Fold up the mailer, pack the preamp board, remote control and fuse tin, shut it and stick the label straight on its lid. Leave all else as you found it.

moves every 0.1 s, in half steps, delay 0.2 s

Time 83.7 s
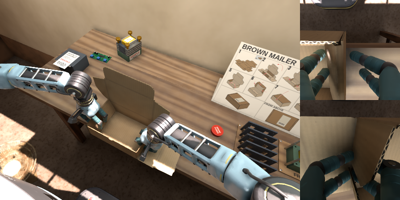C554 R506667313484597516412479542000t519500625i519513628m481508626r481495624e559582250 L449660337500600501411500545022t518500623i519461632m481462632r481519630e372603339

Lt501481487i500514499r500484492
L506500496500500498500t501481484i500514499r500485491
Lt501481481i500515498r500486490
Lt500480478r500487490
Li500516497r500490490
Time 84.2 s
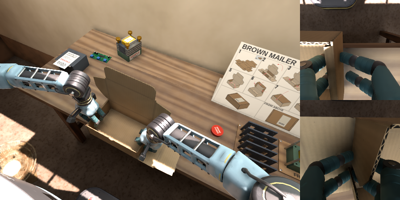C554 R506667313484597516412479542000t519500625i519513628m481508626r481495624e559582250 L447660337500600500411500546003t519489620i519470633m481470632r481496619e371603339

R502514498 L508502497
R502512498 L510506497r500493491
R502510498 L510510497i500518497m500507499r500491489
R500508498 L508512497m500508499r500489487
L506514496t500485482i500520496m500509499r500490487
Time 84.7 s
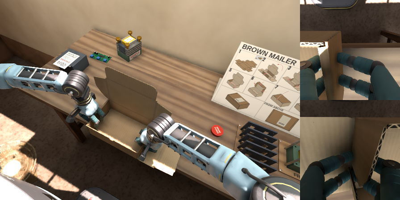C554 R506667313484598516412479542000t519499625i519512628m481508626r481495624e559582250 L447660337501600500411501546002t519486617i519468633m481468632r481488612e371603339

R500506496 L504514496t500486484i500522496m500511499r500490487
R500506496 L504514496t500487485r500490487
L504514496
L504512496
L504514496
